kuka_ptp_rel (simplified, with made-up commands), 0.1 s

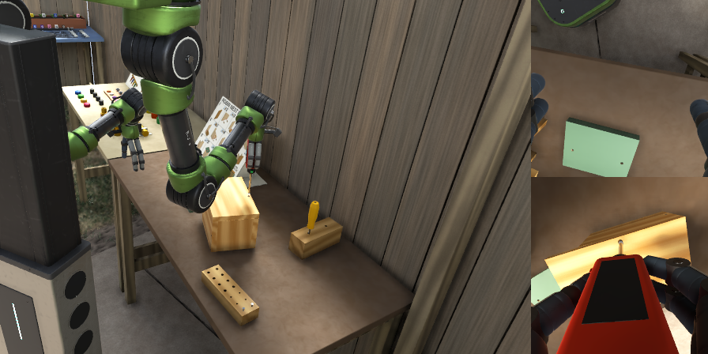R joints 9 10 111 21 -86 150, 558 -256 1132, 1 -1 -100, -90 -43 -1, 35, tips 0 -25 143, 12 26 145, -12 27 146. L joints -12 4 106 -31 -97 -119, 483 178 1045, -10 -9 -99, 53 84 -13, 125, tips 0 72 146, 12 -70 147, -12 -70 147. Torso joints 828. Base. Camera -647 -692 1781, 84 27 -48, 36 -93 11

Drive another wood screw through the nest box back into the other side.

R: PTP_REL {A1 0.00, A2 -0.10, A3 -0.11, A4 0.01, A5 0.20, A6 -0.07}
R: GRIP(20.0)
L: GRIP(124.7)
